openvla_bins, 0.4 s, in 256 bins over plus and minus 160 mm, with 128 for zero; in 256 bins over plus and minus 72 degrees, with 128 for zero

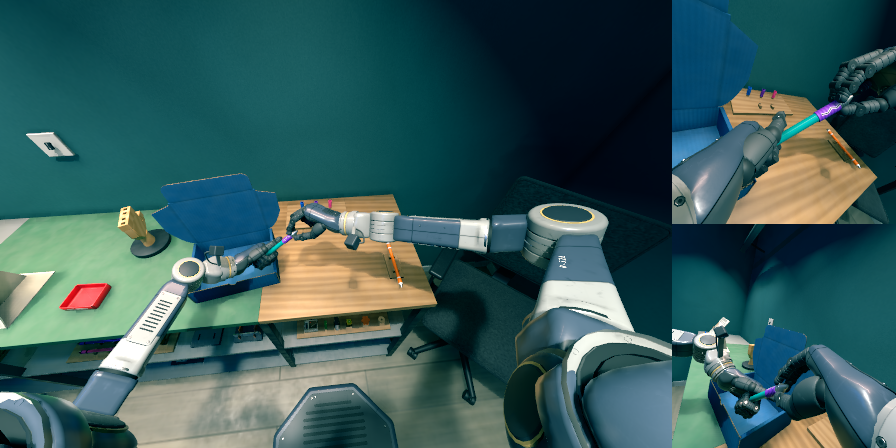R -110 26 601, -72 51 47, -61 -79 -7, 5, tips 14 37 124, 24 58 125, 6 56 125, -10 43 56, -22 42 51. L -159 121 669, 86 41 29, -9 69 -72, 0, tips 54 -100 78, 23 -46 57, 6 -44 53, -12 -41 49, -29 -39 52. Base. Head -5 48. Camera 1484, 0 -67 -74

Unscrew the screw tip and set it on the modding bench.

128 127 128 163 103 105 0 128 126 129 128 129 128 128 129 129 128 128 128 128 128 128 128 128 128 128 128 128 0 128 128 128 128 128 127 127 127 127 128 127 125 128 128 126 128 128 128 128 128
